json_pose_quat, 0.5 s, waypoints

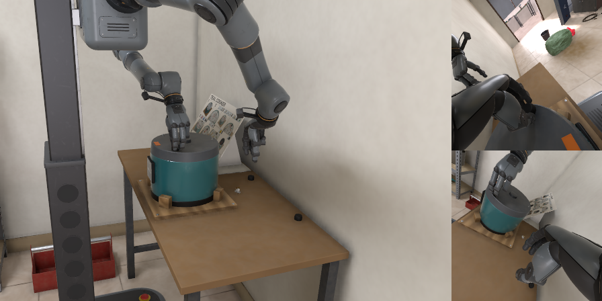R 411 -247 268, 1 0 -100, 17 98 0, 42, tips 16 18 124, 26 76 125, 6 76 125, -13 40 66. L 237 -14 236, 2 0 -100, -7 100 0, 19, tips 16 -29 123, 25 -65 124, 6 -64 124, -13 -40 59. Base. Camera -117 -1300 682, 36 87 -33, 93 -37 5
{"right": {"position": [0.411, -0.247, 0.268], "rotation": [0.003, 0.088, 0.996, 0.000], "gripper": 0.042, "thumb": [0.016, 0.018, 0.124], "index": [0.026, 0.076, 0.125], "middle": [0.006, 0.076, 0.125], "ring": [-0.013, 0.040, 0.066]}, "left": {"position": [0.237, -0.014, 0.236], "rotation": [0.010, -0.034, 0.999, 0.001], "gripper": 0.019, "thumb": [0.016, -0.029, 0.123], "index": [0.025, -0.065, 0.124], "middle": [0.006, -0.064, 0.124], "ring": [-0.013, -0.040, 0.059]}, "base": [0.000, 0.000, 0.000]}

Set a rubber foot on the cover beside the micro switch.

{"right": {"position": [0.412, -0.248, 0.268], "rotation": [0.003, 0.088, 0.996, 0.001], "thumb": [0.016, 0.017, 0.124]}, "left": {"position": [0.238, -0.014, 0.235], "rotation": [0.006, 0.460, 0.888, 0.003], "gripper": 0.004, "thumb": [0.019, -0.046, 0.118], "index": [0.024, -0.056, 0.122], "middle": [0.006, -0.056, 0.121], "ring": [-0.013, -0.042, 0.057]}}
